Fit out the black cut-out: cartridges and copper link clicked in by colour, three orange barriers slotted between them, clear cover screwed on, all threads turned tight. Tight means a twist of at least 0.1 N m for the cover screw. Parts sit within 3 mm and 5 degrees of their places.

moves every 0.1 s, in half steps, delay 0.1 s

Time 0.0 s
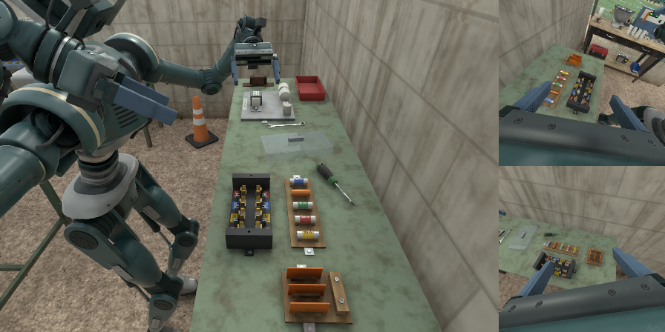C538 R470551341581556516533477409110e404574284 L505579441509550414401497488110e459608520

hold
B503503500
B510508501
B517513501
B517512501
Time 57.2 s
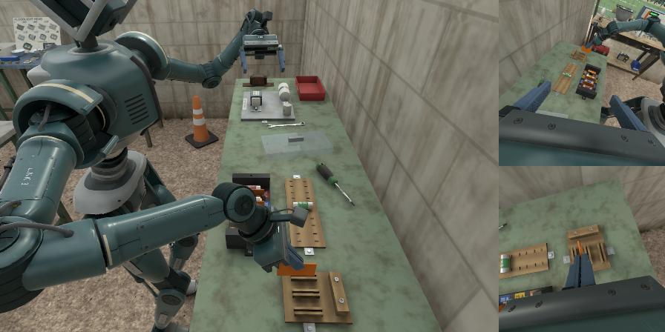C538 R524633330558581497497499400002e430575292 L511579466509550414401497488110e457607533

R447502606
R446500608
R446500608
R448502604499502502500e576500535
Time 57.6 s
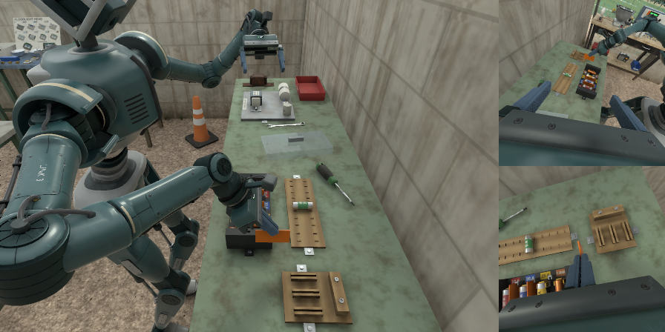C538 R513633352558581497497499400002e438575294 L511579466509550414401497488110e457607533

R453506598
R458514584
R473526556502500501500
R486534527
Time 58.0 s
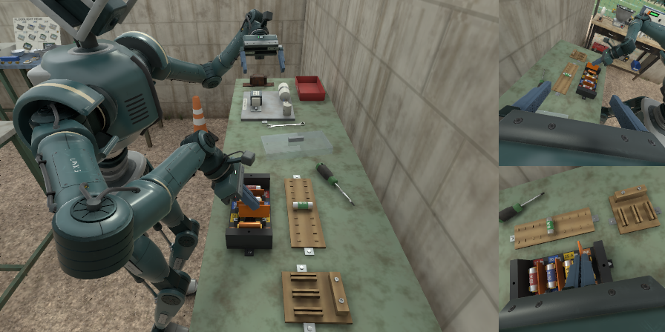C538 R503635373558581496496499400002e453576303 L511579466509550414401497488110e457607533

R495526507
hold
hold
hold
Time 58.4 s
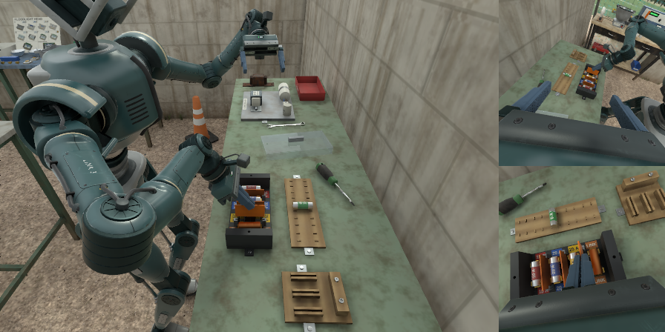C538 R501639376558581497496499400002e457579306 L511579466509550414401497488110e457607533

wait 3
R501506498
R501514498500498500500
R499518497
R498516499
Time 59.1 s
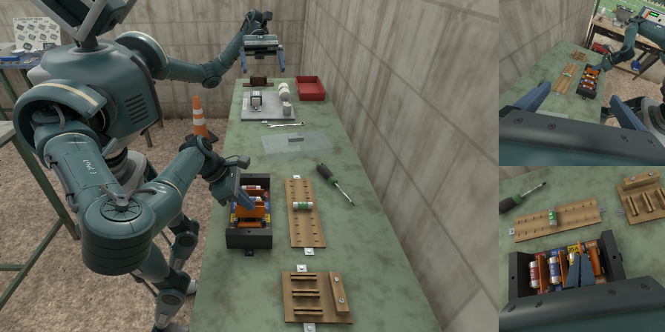C538 R501641376558581497496499400002e456580305 L511579466509550414401497488110e457607533

R500510500
hold
R500502500
hold
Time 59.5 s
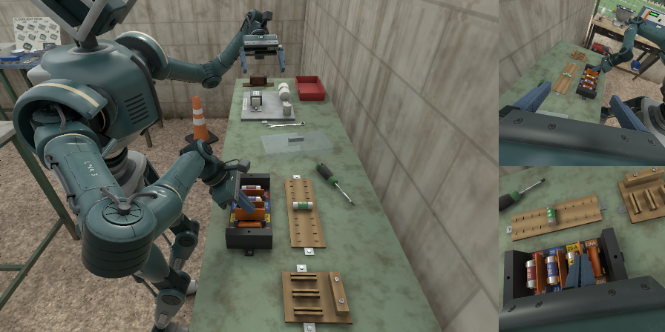C538 R501643376558582498497499400002e456581305 L511579466509550414401497488110e457607533

R500502500
R500510500
R500518500
R500524500
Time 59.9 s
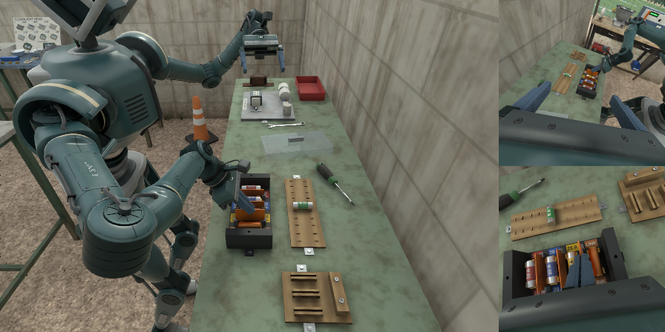C538 R501644376558582497497499400002e456581306 L511579466509550414401497488110e457607533

R500524500e503508503
R500516500e505500504
hold
hold
